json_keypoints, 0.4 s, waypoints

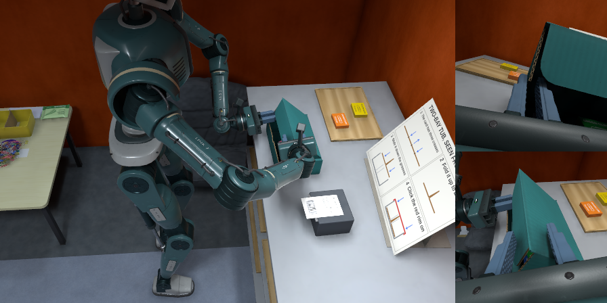R 480 -78 958, 8 92 -39, 98 1 20, 44. L 460 95 897, 99 8 14, 8 -100 5, 13. Base. Camera 202 -1046 1972, 4 67 -74, 100 -6 0
{"right": {"points": [470.6, -187.6, 1005.5, 448.2, -77.9, 951.7, 511.2, -77.5, 964.8]}, "left": {"points": [341.5, 85.3, 880.5, 461.2, 78.4, 897.7, 458.7, 111.7, 896.2]}, "base": [0.0, 0.0, 0.000]}

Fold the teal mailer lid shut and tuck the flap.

{"right": {"points": [463.1, -187.1, 998.3, 444.8, -77.6, 943.0, 505.5, -77.1, 959.7]}, "left": {"points": [305.4, 111.2, 886.4, 425.3, 104.3, 902.9, 422.8, 137.5, 901.3]}, "base": [0.1, 0.0, 0.000]}
